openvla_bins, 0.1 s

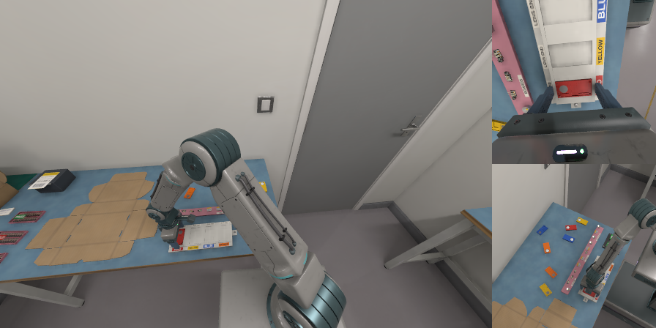R -290 309 708, -1 73 68, 10 68 -73, 81. Base. Camera 734, 0 -73 -68

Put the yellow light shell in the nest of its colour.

128 124 125 128 127 127 189 128 128 128
